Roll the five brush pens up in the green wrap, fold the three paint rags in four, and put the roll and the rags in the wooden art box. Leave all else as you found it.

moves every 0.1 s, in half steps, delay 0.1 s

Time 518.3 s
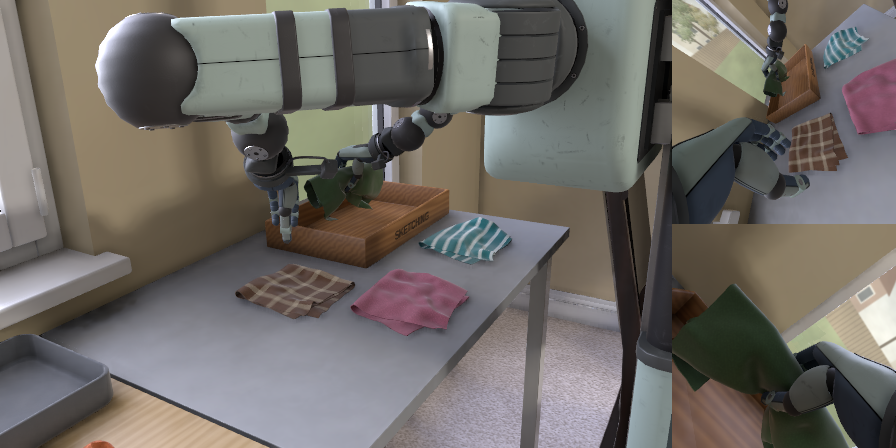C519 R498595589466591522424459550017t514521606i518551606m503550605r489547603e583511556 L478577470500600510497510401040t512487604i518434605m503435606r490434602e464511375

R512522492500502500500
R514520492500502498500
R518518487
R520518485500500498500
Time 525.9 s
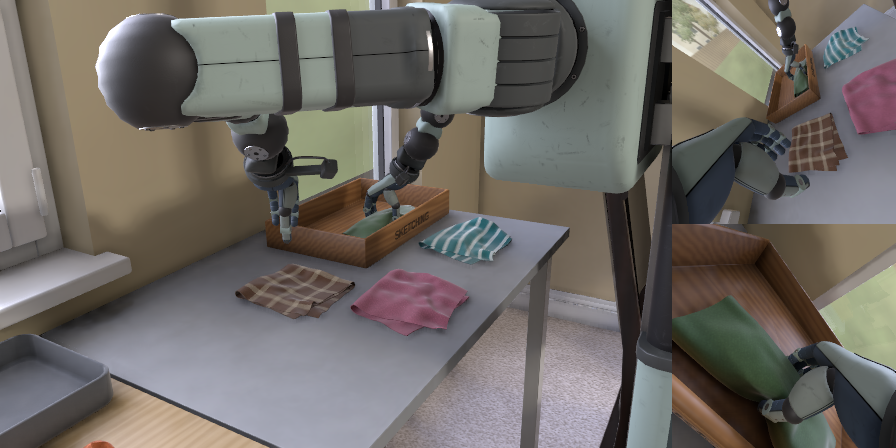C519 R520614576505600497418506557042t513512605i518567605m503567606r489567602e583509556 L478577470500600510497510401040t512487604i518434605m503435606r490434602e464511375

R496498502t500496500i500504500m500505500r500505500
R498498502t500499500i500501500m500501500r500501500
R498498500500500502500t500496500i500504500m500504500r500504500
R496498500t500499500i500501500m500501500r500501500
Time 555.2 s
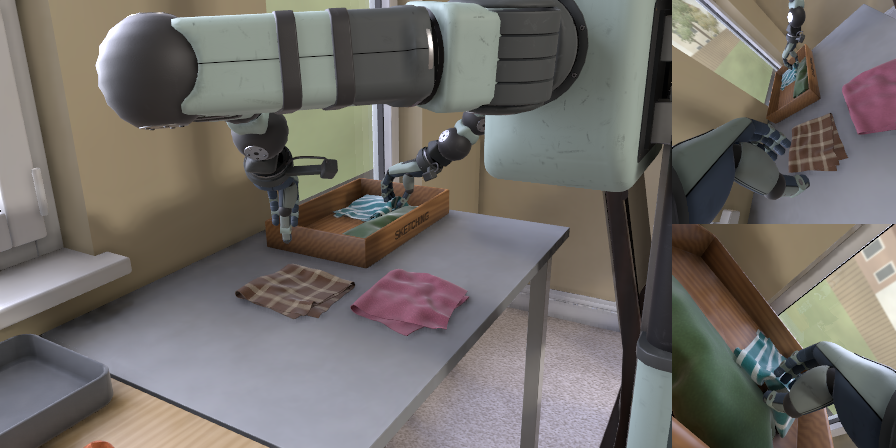C519 R528608596477596515421473555022t513522604i518557605m503557606r489557602e584508556 L478577470500600510497510401040t512487604i518434605m503435606r490434602e464511375

R510480492494500492500t500499500i500501500m500501500r500501500
R510476492494500492500t500496500i500504500m500504500r500504500
R510472492494500492500t500499500i500501500m500501500r500501500
R508468488494498492500t500496500i500504500m500504500r500504500e510466496
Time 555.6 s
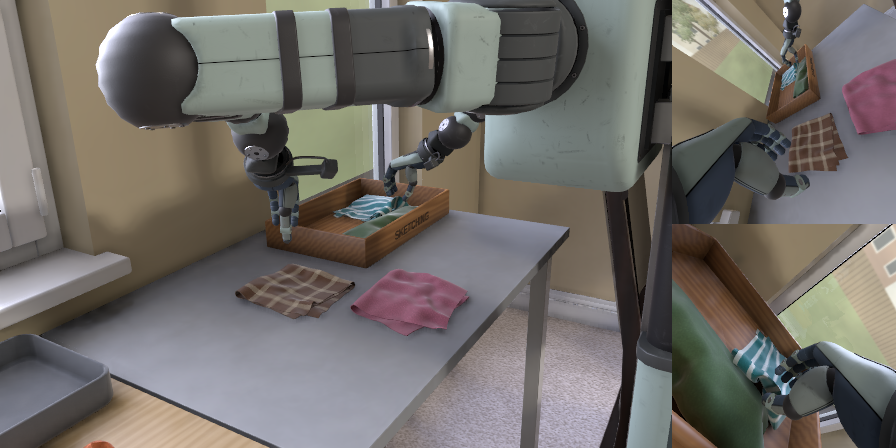C519 R530603594483598511420479556028t512520604i518560605m503560606r489560602e585502555 L478577470500600510497510401040t512487604i518434605m503435606r490434602e464511375

R506462486496494492500t500499500i500501500m500501500r500501500e510462494
R504456484496492490500t500495500i500504500m500504500r500504500e508454490
R499452480494490490500t500499500i500501500m500501500r500501500e502454488
R497458482494490492500t500496500i500504500m500504500r500504500e498462488
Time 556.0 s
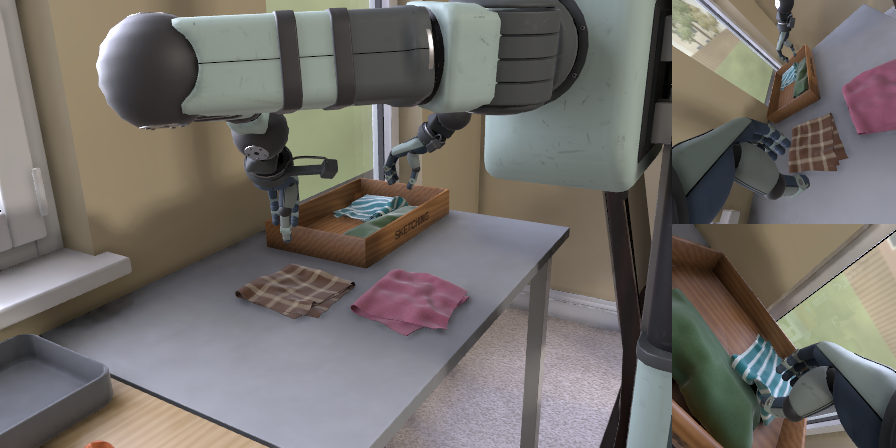C519 R531595591489599507416487553034t512516604i518563605m503563606r489563602e588493554 L478577471500600510497510401040t512487604i518434605m503435606r490434602e464511375

R500470486496492496500t500496500i500504500m500504500r500504500e496472490
R500484492498496498500i500503500e496488496
R500494496500498498500
hold
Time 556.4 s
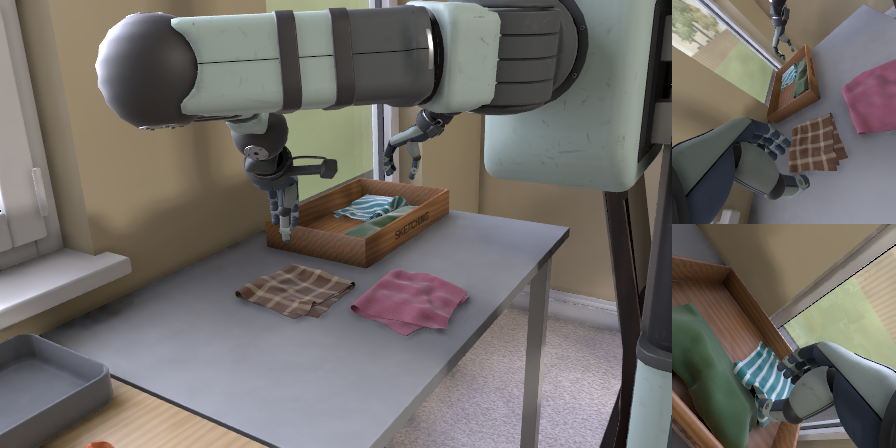C519 R531590589492600504413491549041t512513604i518566605m503567606r489567602e588486552 L478577470500600510497510401040t512487604i518434605m503435606r490434602e464511375

hold
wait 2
R504496488500494500500
R505496474500488500500i500501500
R507496464500482500500
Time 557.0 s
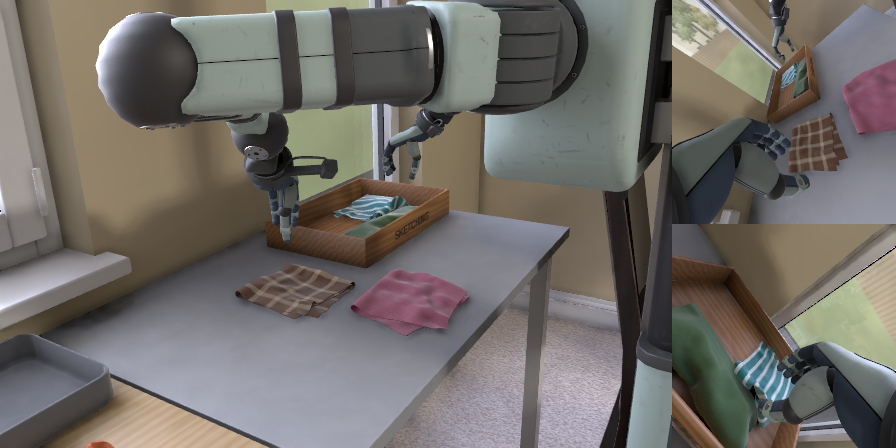C519 R531590588492600504412491547042t512512604i518566605m503567606r489567602e588486552 L478577470500600510497510401040t512487604i518434605m503435606r490434602e464511375

R507498456500478498500t500499500r500501500
R506496448500474498500
R508496442500472498500i500501500m500501499
R508496438498470498500
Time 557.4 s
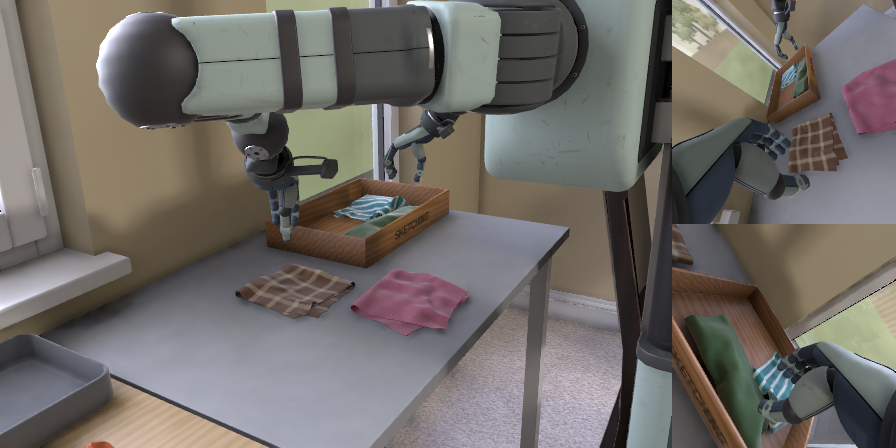C519 R533589579492600503406492532043t512512604i518567605m503567606r489568602e589484551 L478577470500600510497510401040t512487604i518434605m503435606r490434602e464511375

R508496434498468498500t501499500m500501500
R508496432500466498500
R506498430500466498500r500501500
R506498430500466498500t500499500
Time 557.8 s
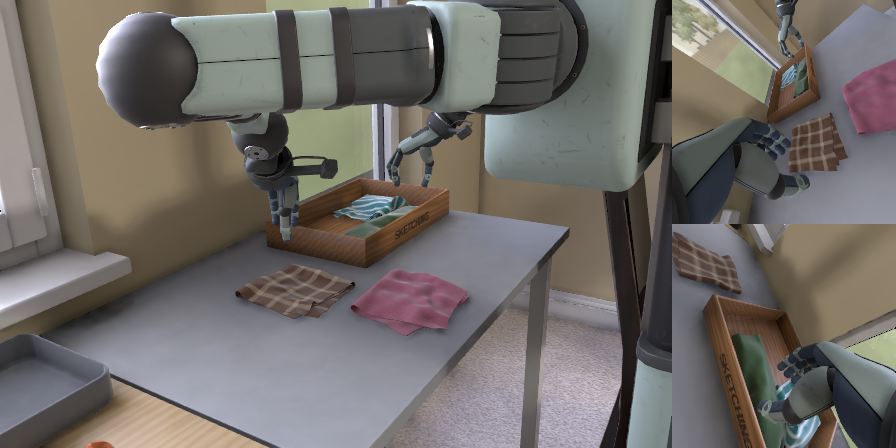C519 R535589565493600500401493508044t513511604i518568605m503568605r489568602e589481550 L478577470500600510497510401040t512487604i518434605m503435606r490434602e464511375

R506498432500466498500i500501500
R506498436500468498500
R504498436500470498500
R504502436500470500500
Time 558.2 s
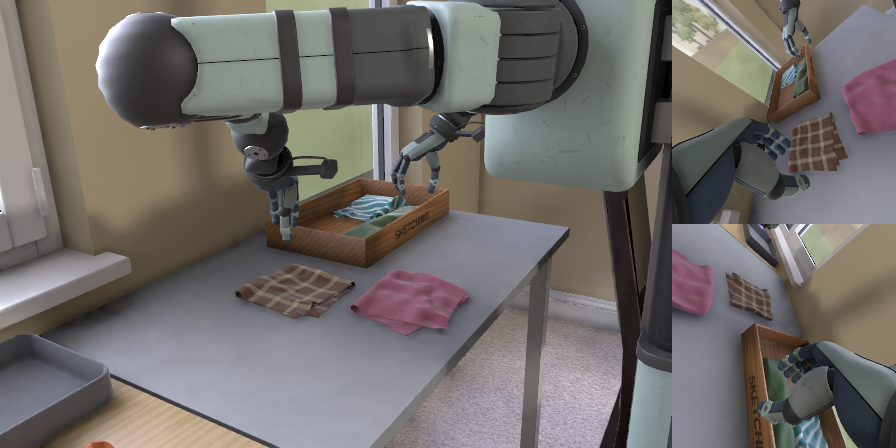C519 R536588550495600499402495483045t513510604i518568605m503568605r489569602e586478548 L478577470500600510497510401040t512487604i518434605m503435606r490434602e464511375

R502508436498470500500m500501500e484506500
R502514432500468498500
R502518430500468498500
R500522426500466498500
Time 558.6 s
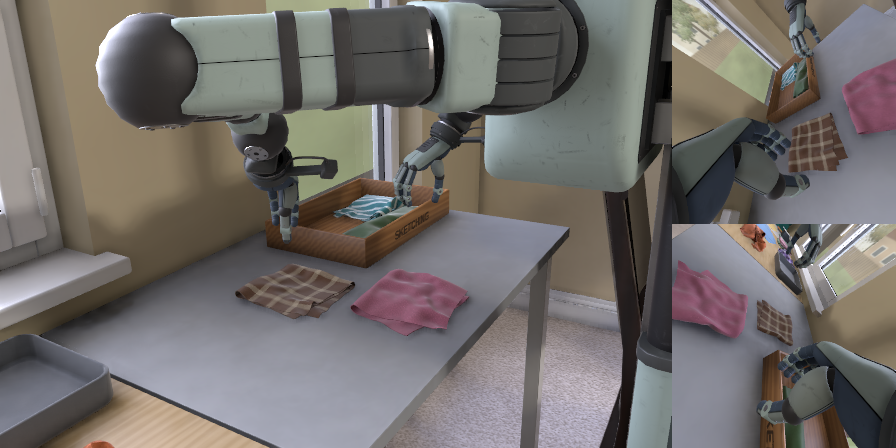C519 R537590536496600498408495460046t513510604i518569605m503569605r489569602e582479547 L478577470500600510497510401040t512487604i518434605m503435606r490434602e464511375

R500526426500466500500t500499500r500501500
R500530428500468500500
R500530430500470500500
R500528434500470500500
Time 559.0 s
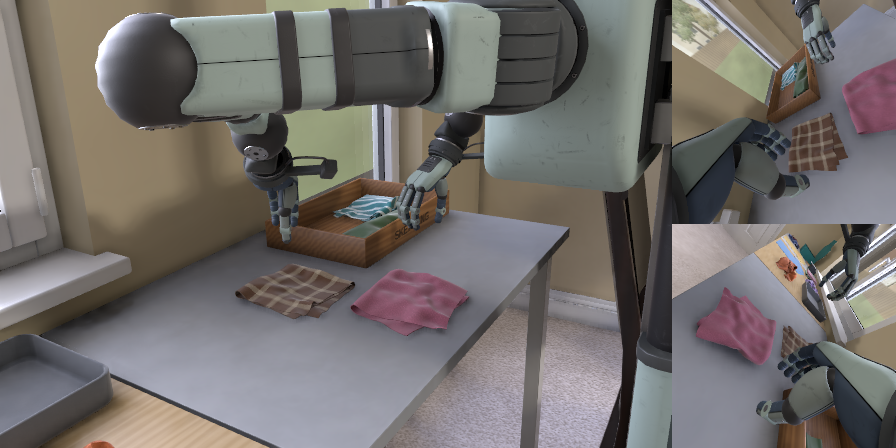C519 R537597518497600497423496436047t513510604i518569605m503569605r489569602e570485547 L478577470500600510497510401040t512487604i518434605m503435606r490434602e464511375

R500528438502472500500i500501500
R500526446502476498500
R501522456500480498500
R501516468500486500500
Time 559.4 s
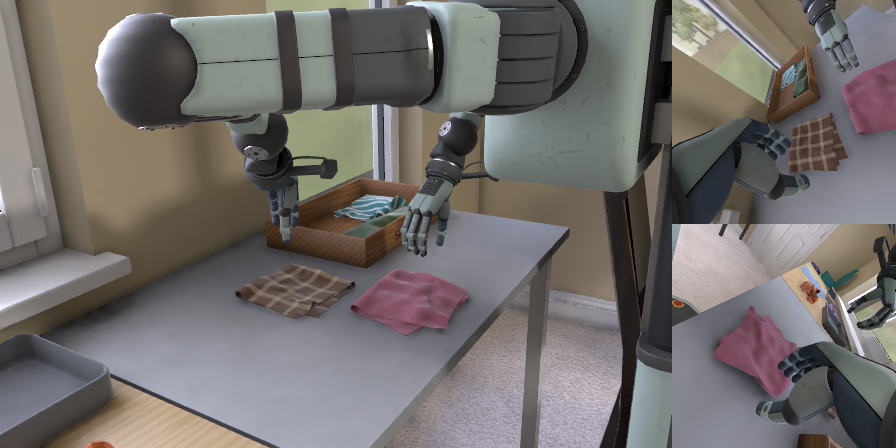C519 R537602507498600498436497423047t513510604i518569605m503569605r489570602e562490545 L478577470500600510497510401040t512487604i518434605m503435606r490434602e464511375

R501510478500490502500
R502504488
R500500496
hold
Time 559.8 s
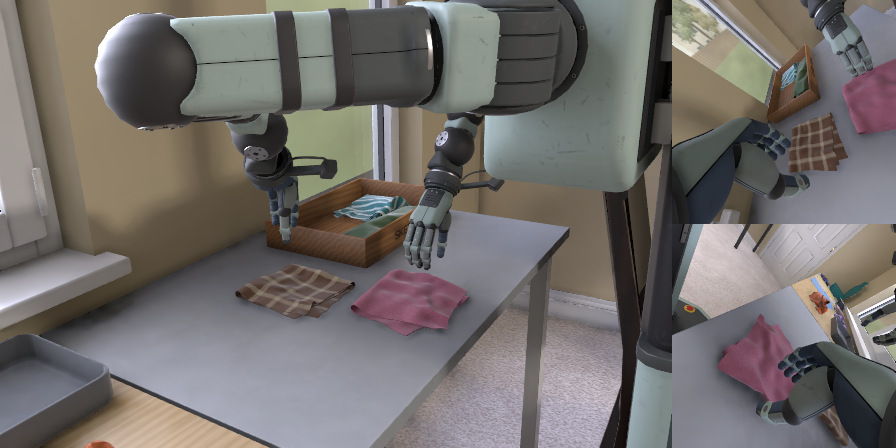C519 R537605501498600497442497419047t513510604i518569605m503569605r489570602e558493543 L478577470500600510497510401040t512487604i518434605m503435606r490434602e464511375

R502500500
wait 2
R502500502
R502502502
hold
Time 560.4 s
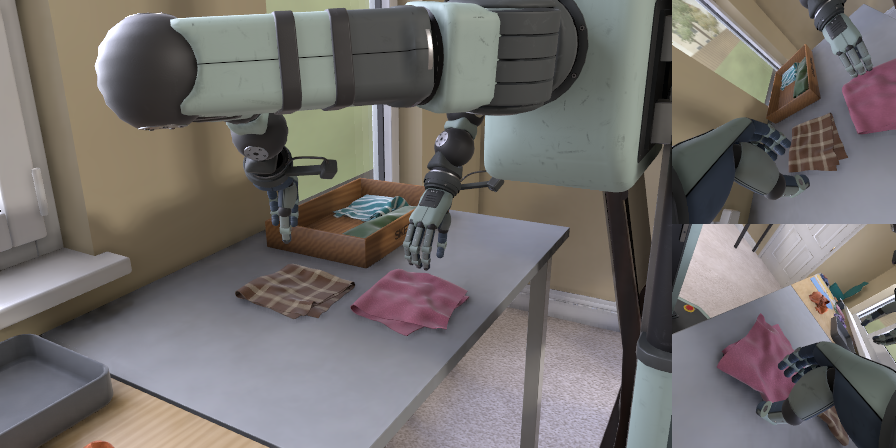C519 R537605502498600497442497419047t513510604i518569605m503569605r489570602e558493543 L478577470500600510497510401040t512487604i518434605m503435606r490434602e464511375

hold
hold
R502504500498500500500
R502510498496498502500
R502514498
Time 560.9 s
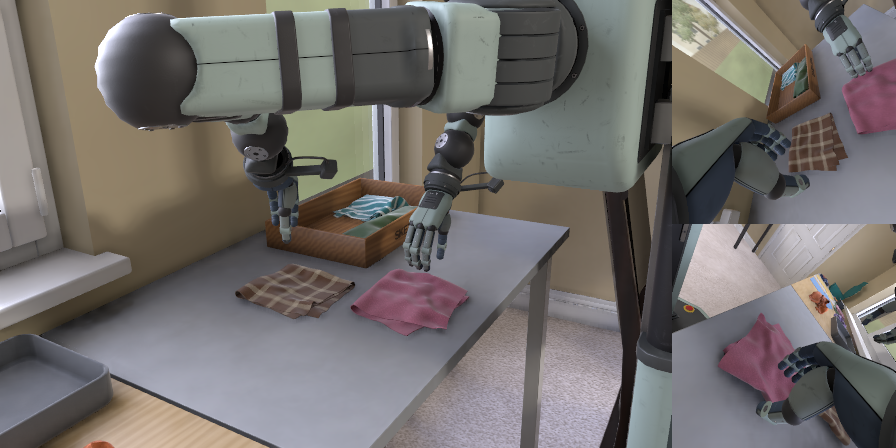C519 R537606502498600496442496419047t513510604i518569605m503569605r489570602e558494544 L478577470500600510497510401040t512487604i518434605m503435606r490434602e464511375

R502516500496498504500
R500518500496498504500
R500520498496498502500
R502518498
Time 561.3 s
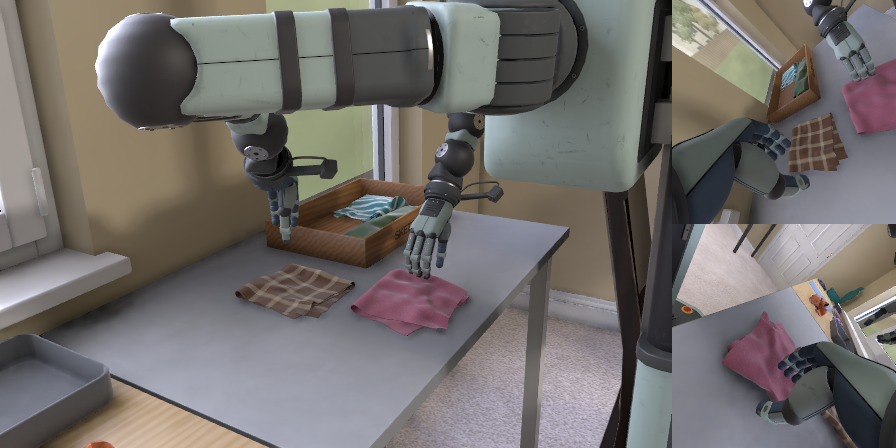C519 R537610502496600493444492418047t513510604i518569605m503569605r489570602e558499545 L478577470500600510497510401040t512487604i518434605m503435606r490434602e464511375

R502516498
R500516498500500502500
R502516498
R502514500
